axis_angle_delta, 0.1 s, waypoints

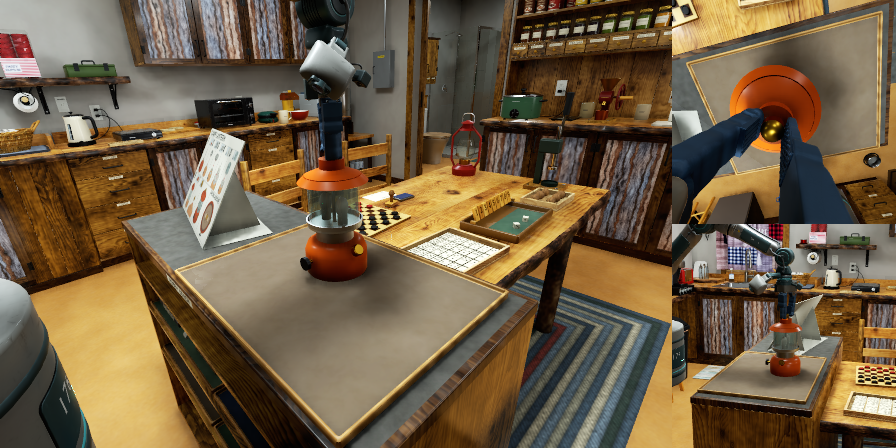R 656 68 265, 0 0 -100, -44 -90 0, 26. Camera 251 -470 388, 56 74 -37, 79 -61 -5

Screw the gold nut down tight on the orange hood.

position: -0.5 0.4 0.1; rotation: 0.02 0.01 -1.00 27.5; gripper: 1.8
